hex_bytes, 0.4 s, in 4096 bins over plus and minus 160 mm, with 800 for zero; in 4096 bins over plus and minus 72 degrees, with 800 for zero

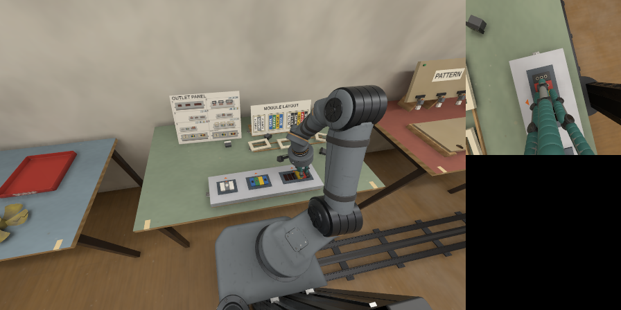R 357 678 434, 38 92 6, 60 -20 -78, 26. Base. Camera 762, 0 78 63, 100 0 0

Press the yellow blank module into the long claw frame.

7D37EF8AC80A7FB805CBF800800800
